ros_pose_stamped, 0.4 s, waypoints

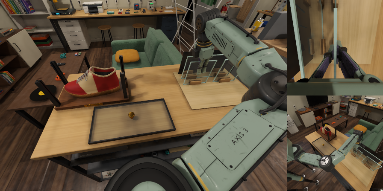R 797 -253 105, 6 -25 -97, -97 -23 0, 4. Base. Head 6 47. Camera 236 8 467, 68 7 -73, 10 -100 0
pose: {position: {x: 0.7973, y: -0.2526, z: 0.1055}, orientation: {x: 0.777, y: -0.616, z: 0.101, w: 0.081}}
gripper: {position: 0.0035}
base: {forward: 0.0000, left: 0.0000, turn_left: 0.000}
head: {pan: 0.100, tilt: 0.815}

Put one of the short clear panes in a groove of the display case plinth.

pose: {position: {x: 0.7952, y: -0.2442, z: 0.1614}, orientation: {x: 0.782, y: -0.609, z: 0.103, w: 0.081}}
gripper: {position: 0.0005}
base: {forward: -0.0001, left: 0.0001, turn_left: 0.000}
